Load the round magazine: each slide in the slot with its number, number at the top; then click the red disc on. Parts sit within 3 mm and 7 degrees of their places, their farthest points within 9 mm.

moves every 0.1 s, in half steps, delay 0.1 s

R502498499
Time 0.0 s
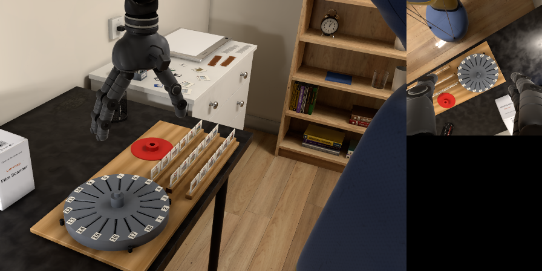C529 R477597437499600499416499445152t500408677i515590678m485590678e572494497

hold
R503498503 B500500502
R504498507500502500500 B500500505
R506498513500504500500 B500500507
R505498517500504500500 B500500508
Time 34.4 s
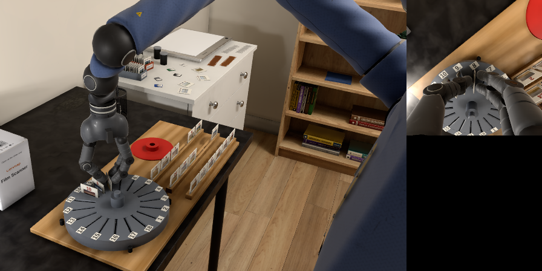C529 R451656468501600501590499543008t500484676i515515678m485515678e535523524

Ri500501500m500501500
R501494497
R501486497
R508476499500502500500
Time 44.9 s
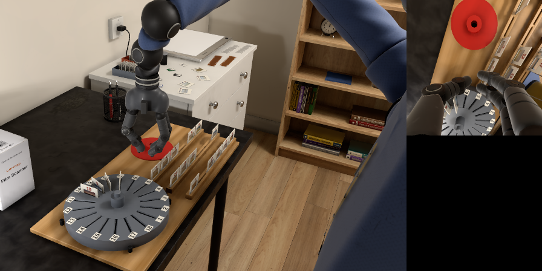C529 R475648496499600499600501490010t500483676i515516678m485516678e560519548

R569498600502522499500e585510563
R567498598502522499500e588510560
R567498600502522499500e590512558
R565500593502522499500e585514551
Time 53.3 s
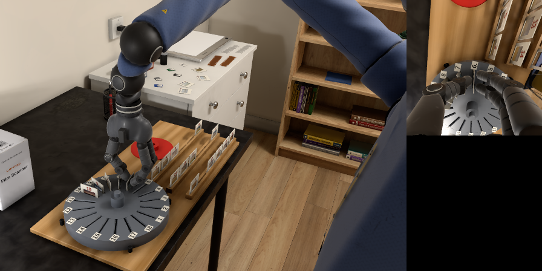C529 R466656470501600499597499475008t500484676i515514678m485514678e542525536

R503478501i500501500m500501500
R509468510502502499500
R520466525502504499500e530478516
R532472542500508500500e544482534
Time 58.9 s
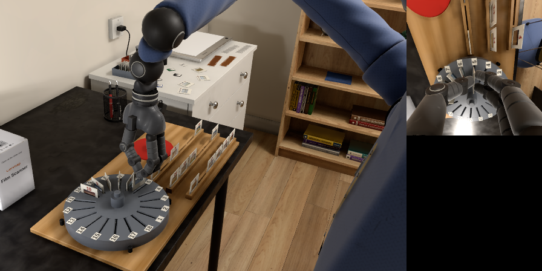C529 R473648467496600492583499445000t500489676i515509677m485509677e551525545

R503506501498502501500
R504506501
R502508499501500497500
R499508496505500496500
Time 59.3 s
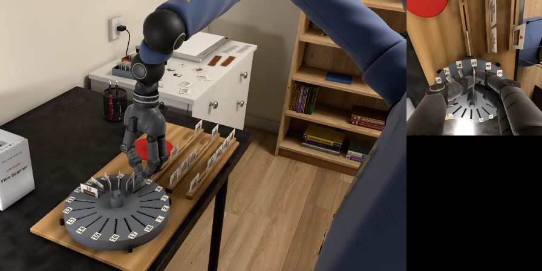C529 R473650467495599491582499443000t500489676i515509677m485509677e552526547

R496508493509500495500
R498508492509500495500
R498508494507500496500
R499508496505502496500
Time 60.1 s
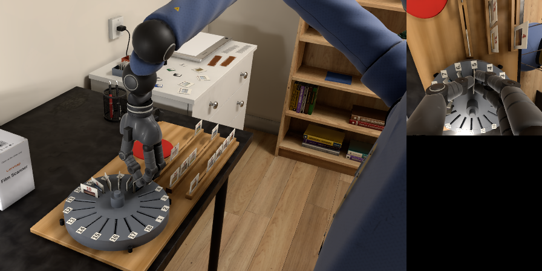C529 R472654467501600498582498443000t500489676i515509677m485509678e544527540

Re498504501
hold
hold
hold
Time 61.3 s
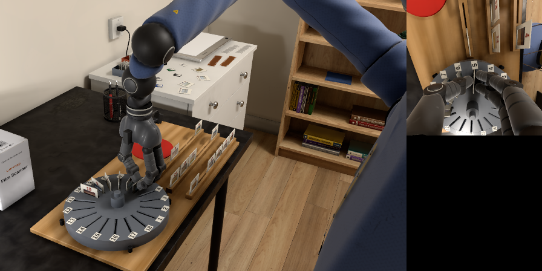C529 R472656467501600498582498443004t500486676i515512677m485513677e544526539

R501496497i500502501
R501488497t500498500m500502500
R506478498i500501500m500501500
R515468500502498499500i500501500
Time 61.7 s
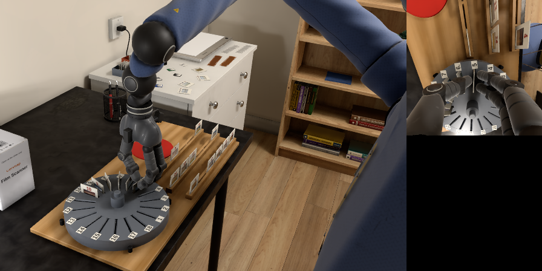C529 R472654467500600498582498443009t500484676i515515678m485515678e544526539

R530464503502494499500
R551472509500492500500
R574482514501488502500
R592492519503486501500e556484539
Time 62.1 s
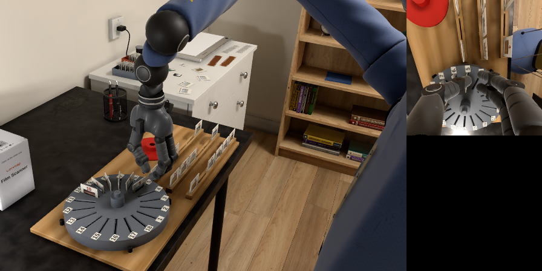C529 R481648469500600498585499447010t500483676i515516678m485516678e550521542

R596498520502486499500e556486539
R588502518502486499500
R574508514502488499500
R553518508501492497500
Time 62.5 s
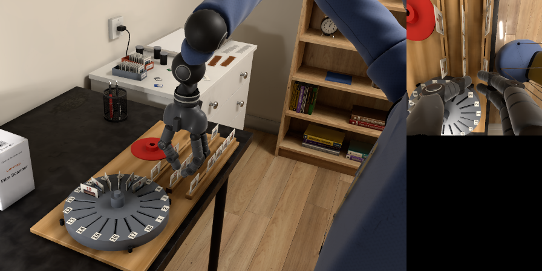C529 R500648473498600500590501456010t500483676i515516678m485516678e563518550

R533524504499494498500
R519528500
R511526501
R504516499
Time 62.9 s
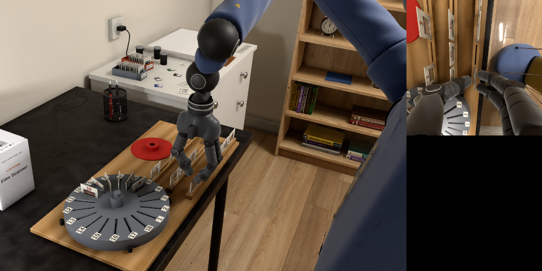C529 R507654474499600500591501459010t500483676i515516678m485516678e565521554

R501510497
hold
hold
hold
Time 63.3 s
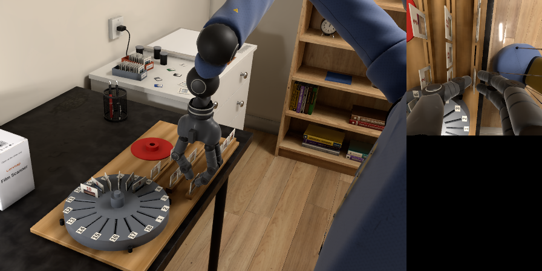C529 R507656475499600500591501459010t500483676i515516678m485516678e564523555

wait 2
Rt500504500i500495500m500495500
hold
Ri500495500m500495500
Rt500504500i500495500m500495500
Rt500504500i500495500m500495500
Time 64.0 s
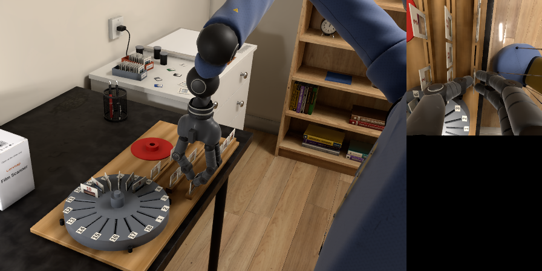C529 R507656475499600500591501459004t500486676i515512678m485512678e564523555

Rt500504500
Rt500502499i500498499m500498499
Rt500507496i500495497m500495497
Rt500511494i500492495m500492495
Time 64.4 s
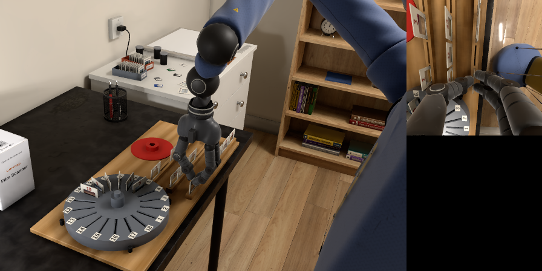C529 R507656475499600500591501459000t500488677i515509679m485509679e564523555

Ri500492496m500492496
R501494497i500492497m500491497e503494497
R501482497t500510496m500491497
R499464498
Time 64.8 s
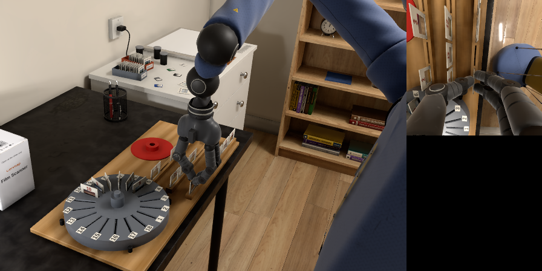C529 R507656475499600500591501459000t500489676i515509677m485509678e564522555

R499442498
R496432495500502500500
R484442490500508500500
R463458482498518501500e495484483
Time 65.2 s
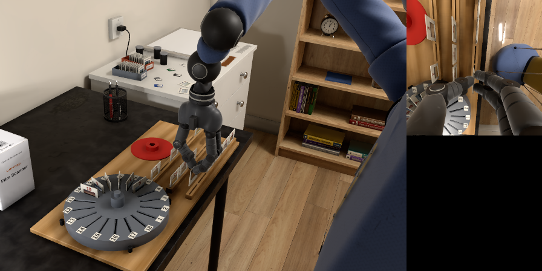C529 R507646474499600500591501459000t500489676i515509678m485508678e569516554

R437476472496532499500e471500480
R419490463492542502500e454518479
R413504458493546504500e446530481
R420512460493544504500e446534483
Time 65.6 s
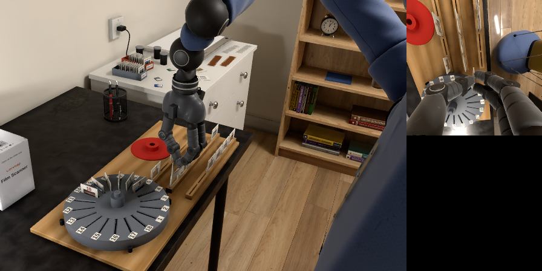C529 R494640469498600497580499440000t500489676i515509678m485508678e564515549

R435520468495536504500
R455524478495524506500
R474526485497514505500
R489522491499508503500
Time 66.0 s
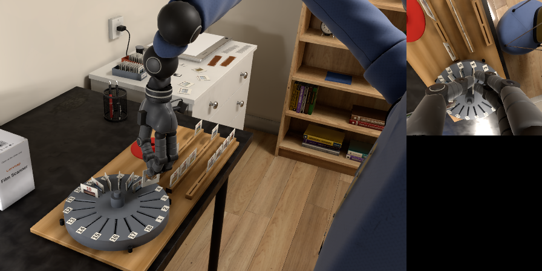C529 R480644463495600493562498421000t500489676i515509678m485508678e554522545

R496514495
R499508496
hold
R499500498
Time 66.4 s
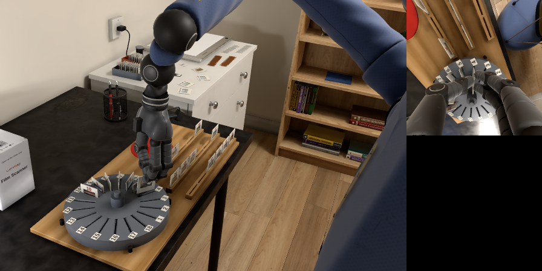C529 R478648462494600493559498419000t500489676i515509678m485508678e551525545

hold
hold
hold
R503498497
R504502499501498502500
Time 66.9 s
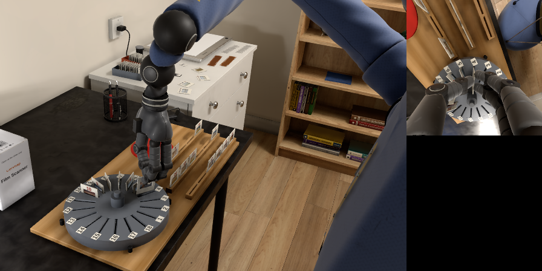C529 R478648462494600493559498419000t500489676i515509678m485508678e551525545

R504506499
R506508500
R504508499502498499500
R499508496505500494500
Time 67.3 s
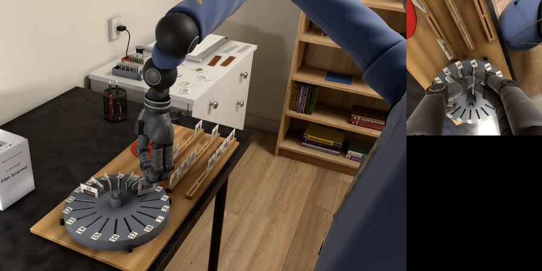C529 R479650462493600493560498420000t500489676i515509678m485508678e551526546

R496508495506500492500
R494508494506500494500
R496508495506500494500
R499508496
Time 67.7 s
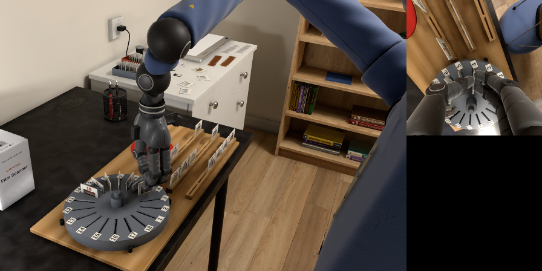C529 R478652461498600497560499420000t500489676i515509678m485508678e547526542

R497508499503500497500
R499510498e491504492
R499510496e494504495
R499508498
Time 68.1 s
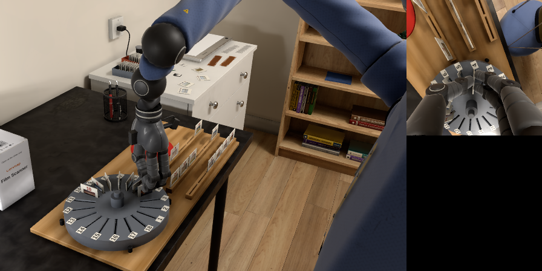C529 R478655462500600498560499420000t500489676i515509678m485508678e544526539

hold
hold
Rt500509496m500492497
Rt500504499i500497499m500496499
Rt500499500i500501500m500501500
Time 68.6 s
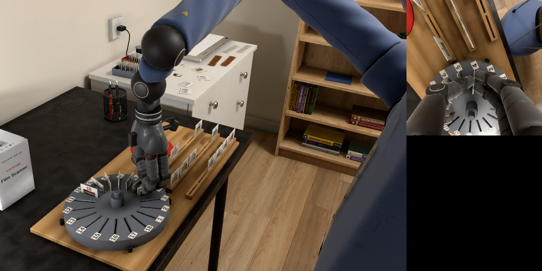C529 R478655462500600498560499420000t500489676i515509678m485508678e544527539

R501498497t500498500i500502500m500502500
Rt500497500i500503500m500503500
Rt500496500i500504500m500504500
Ri500504500
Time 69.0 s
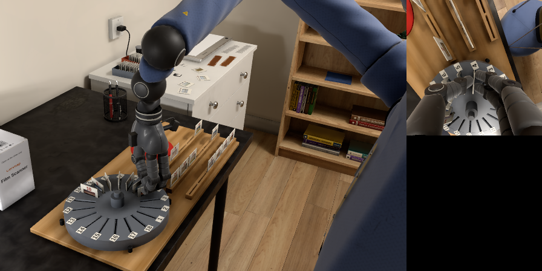C529 R478655462500600498560499420002t500486676i515511678m485510678e544527539

Rt500498500i500504500m500504500
Rm500503500
Rt500499500
hold
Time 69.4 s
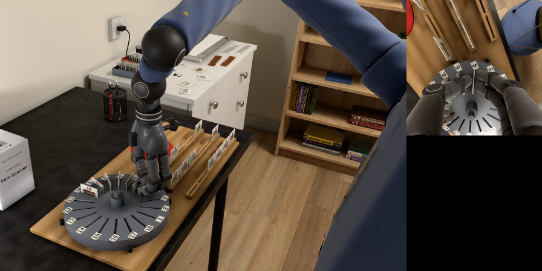C529 R478655462500600498560499420009t500483676i515515678m485515678e544527539

R501492497m500501500
R501486497
R502476506500498500500
R505466517500494500500
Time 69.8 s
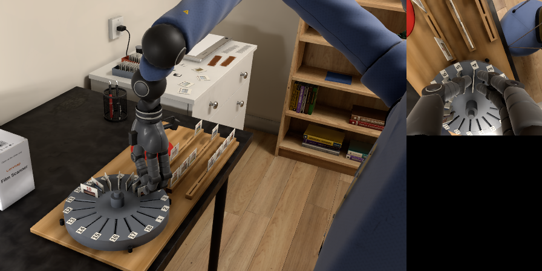C529 R478654462500600498560499420011t500483676i515516678m485516678e544526539

R513468540500488500500
R520478563502482499500e547482536
R525488586502476499500e558484545
R528492602502470499500e569490554
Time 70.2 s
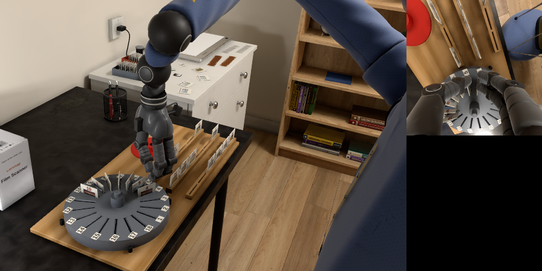C529 R480649470500600499566499425011t500483676i515516678m485516678e552522544

R532498609502466499500e573498559
R533498611503466501500e576498556
R531500604503470501500e569498547
R526504588502474499500e556502539
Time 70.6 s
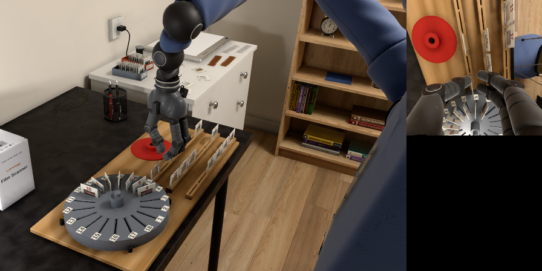C529 R487648494499600499582500443011t500483676i515516678m485516678e568520556

R519510567502478499500e539508530
R513518546503486501500e524514522
R508526527503492501500e509516516
R506526513502494499500
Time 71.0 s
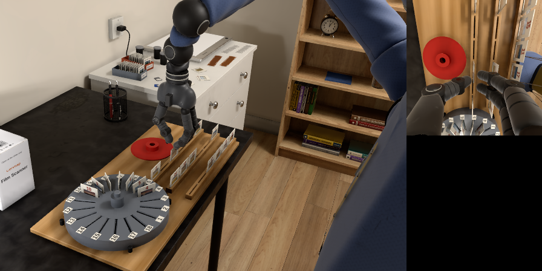C529 R491651510499600500590501457011t500483676i515516678m485516678e578521563

R503522503
R500514500
R499506498
R501502497
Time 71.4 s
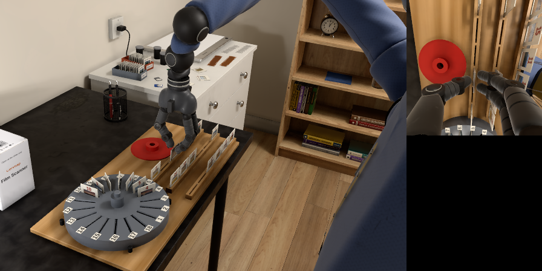C529 R492656512499600500592501460011t500483676i515516678m485516678e577524564

hold
hold
hold
Rt500505500i500495500m500494500
hold
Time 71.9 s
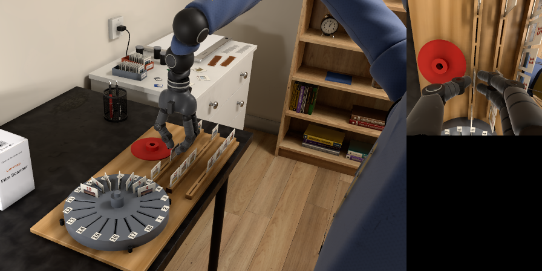C529 R492657513499600501592501460011t500483676i515516678m485516678e577524564

Ri500495500
Rt500505500i500495500m500494500
R499494496t500505500i500495500
R499482496t500501499i500499499m500498499
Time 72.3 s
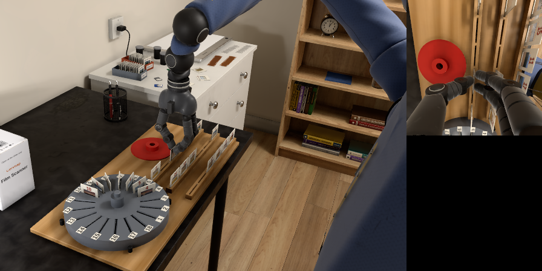C529 R492657513499600501592501460000t500488677i515510678m485510679e577524564

R501464497t500504497i500496497m500496497
R501444497t500509495i500493496m500492496
R500434494500502500500t500511495i500492497m500491496e522468491
R496438482500508500500e513470488
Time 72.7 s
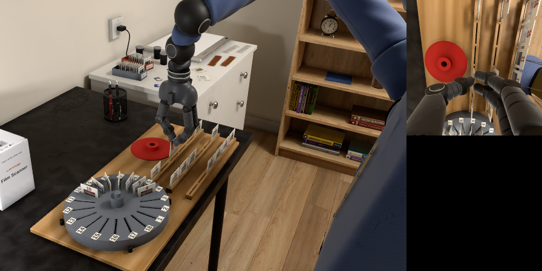C529 R492648512499600500591501460000t500489676i515509677m485509678e580521563

R493454464498516501500m500492497e498482486
R488474437498526501500
R485488412496536501500
R480494389496548501500
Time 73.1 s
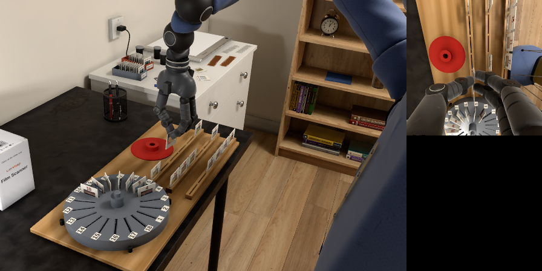C529 R490640502498600499584501446000t500489676i515509678m485508678e579516560

R478496377494554502500e435512466
R478498371495556504500e433510460
R479500374495554504500e433514460
R482506388495548504500e436518464
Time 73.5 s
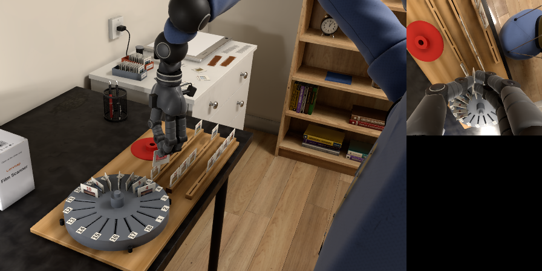C529 R485640476496600497557500418000t500489676i515509678m485508678e566517552

R483514407495540504500e444522467
R488520428497530503500
R493524450497522503500
R497524470499514503500
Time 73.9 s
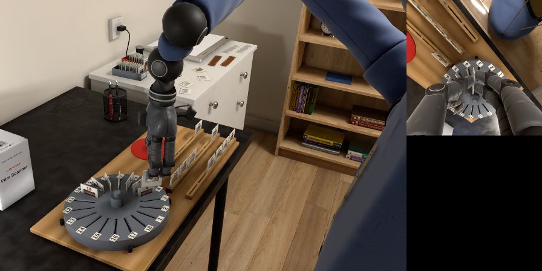C529 R482643458493600496532499405000t500489676i515509678m485508678e553520543

R499522484498506501500
R499516490498502501500
R501510496
hold
